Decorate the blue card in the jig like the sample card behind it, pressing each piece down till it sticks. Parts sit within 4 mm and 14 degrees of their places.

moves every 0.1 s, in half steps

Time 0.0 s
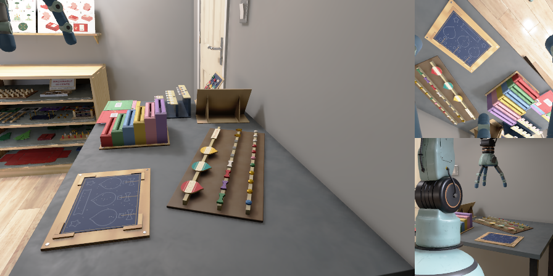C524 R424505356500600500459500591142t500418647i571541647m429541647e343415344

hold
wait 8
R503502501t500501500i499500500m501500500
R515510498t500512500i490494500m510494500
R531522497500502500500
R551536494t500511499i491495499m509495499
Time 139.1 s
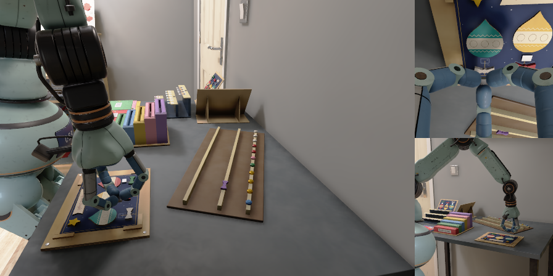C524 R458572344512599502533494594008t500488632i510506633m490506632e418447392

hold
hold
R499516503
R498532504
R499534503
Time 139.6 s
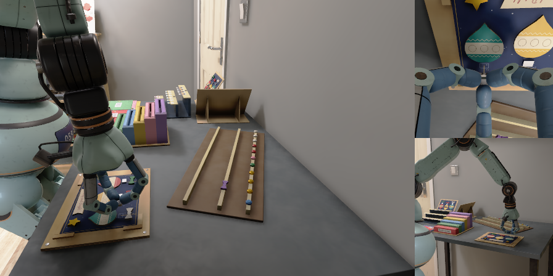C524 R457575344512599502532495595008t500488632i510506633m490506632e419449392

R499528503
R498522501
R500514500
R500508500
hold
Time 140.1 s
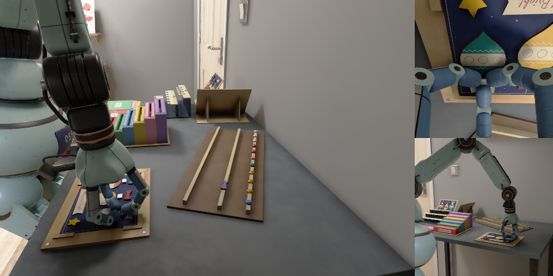C524 R457580345512599502532495595008t500488632i510506633m490506632e421451390

R500502500
hold
Rt500505496i492496494m507495494
Rt500506496i491496493m508495493
Rt500505497i492497495m507496495
Rt500502499i497499499m502499499
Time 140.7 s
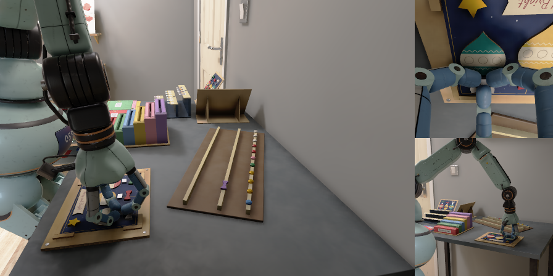C524 R457580345512599502532495595008t500488632i510506632m490506632e421451390

Rt500499500i501501500m499501500
Rt500496500i503502500m497502500
Rt500495500i505503500m496503500
Rm496502500
Rt500497501
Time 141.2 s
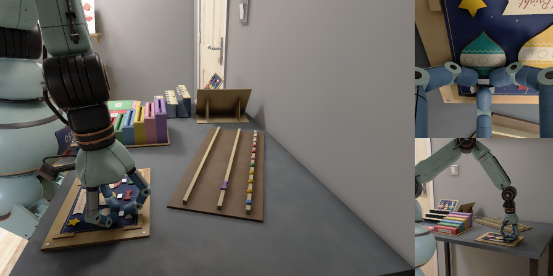C524 R457580345512599502532495595015t500484632i513508632m486508633e421451390

Rt500497501i503501501
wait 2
Ri502501501
hold
R500500500i502501502
R500494500
R498490501501500502500
R489490497499500513500t500501500i500500501
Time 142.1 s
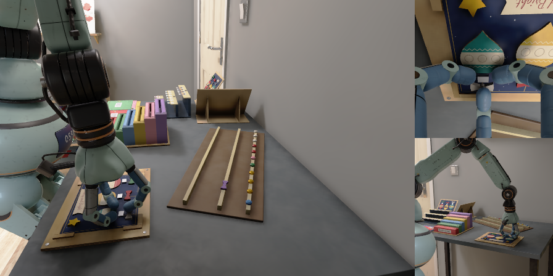C524 R457579345510599502532495595020t500481633i517509634m485508632e420451390

R482492494495500527500i499500499
R487500494494500528500
R498506497495500522500
R500512500497500514500
R500514500
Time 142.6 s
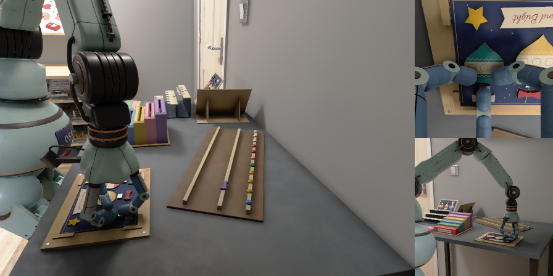C524 R454580344491600498532505595019t500482633i515509633m486508632e424454392

R500510500
Rm499501502
hold
Rm497502503
hold
Rm496502504
Rm496503504
Rm496503505
R498500501m495503505
R498492501
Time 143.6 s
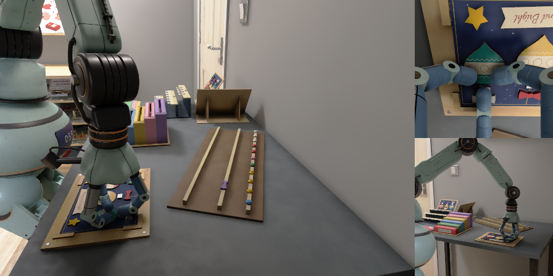C524 R454580344492600498532505595018t500482633i515509633m486508632e424454392

R500482500m495503504
R504470502
R513460513500496500500m501500499
R526452526500492500500m503499498
R542446545502490499500m503498497
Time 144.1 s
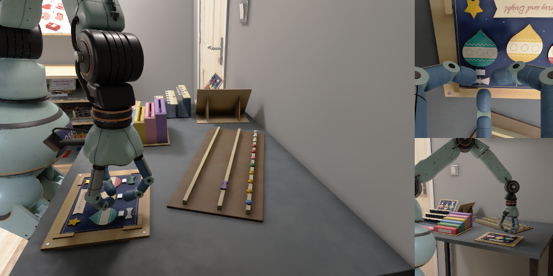C524 R457571347492600498529505596021t500482633i515509633m483510635e423449396

R557448557503486498500
R565458566503484498500
R568472571502484499500
R571486571502484499500
R572496573503484498500
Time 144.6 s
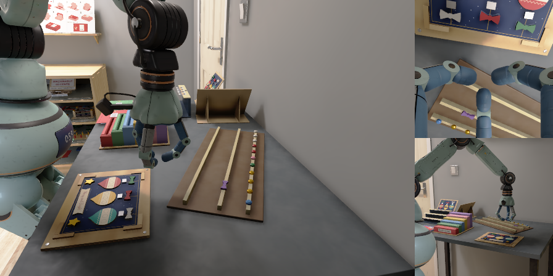C524 R472562362493600498517503598020t500482633i515509633m485509633e426445407

R572504573502484496500
R573506575502484496500
R572506573502484496500
R572508573502484499500
R572508573502484499500
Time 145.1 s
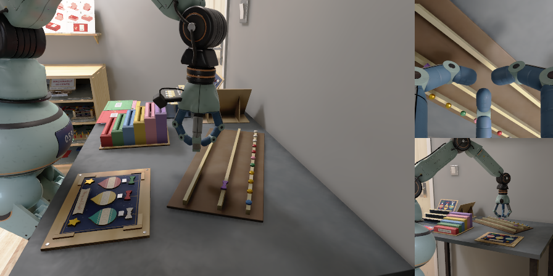C524 R492563382495600499502501600020t500482633i515509633m485509633e435450416

R570508574502484496500
R569508572502484496500
R569508572502484496500
R572508573501484497500
R572510573501484497500
